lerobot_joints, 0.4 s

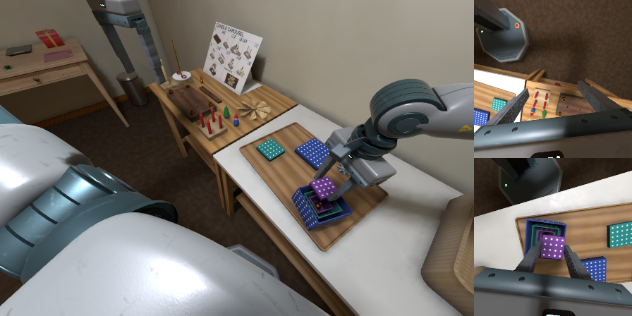R joints 107 27 -100 129 -80 79 -37, 433 -70 118, 1 1 -100, 69 72 1, 57. L joints 7 114 10 109 119 -97 22, 401 532 306, 0 0 -100, 0 100 0, 128. Torso joints 567. Base. Camera 118 40 525, 53 31 -79, 51 -86 0
{"right_j1.pos": 107.5, "right_j2.pos": 27.3, "right_j3.pos": -99.9, "right_j4.pos": 128.9, "right_j5.pos": -79.7, "right_j6.pos": 78.5, "right_j7.pos": -36.7, "right_grip.pos": 45, "left_j1.pos": 7.2, "left_j2.pos": 114.5, "left_j3.pos": 9.9, "left_j4.pos": 109.1, "left_j5.pos": 119.0, "left_j6.pos": -97.4, "left_j7.pos": 21.6, "left_grip.pos": 100, "t1.pos": 567.2, "forward.pos": 0.0, "left.pos": 0.0, "turn_left.pos": 0.0}

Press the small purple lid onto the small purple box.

{"right_j1.pos": 108.0, "right_j2.pos": 27.9, "right_j3.pos": -100.2, "right_j4.pos": 132.3, "right_j5.pos": -79.3, "right_j6.pos": 78.4, "right_j7.pos": -35.0, "right_grip.pos": 42, "left_j1.pos": 7.2, "left_j2.pos": 114.5, "left_j3.pos": 10.0, "left_j4.pos": 109.1, "left_j5.pos": 119.0, "left_j6.pos": -97.4, "left_j7.pos": 21.6, "left_grip.pos": 100, "t1.pos": 567.0, "forward.pos": 0.0, "left.pos": 0.0, "turn_left.pos": 0.0}
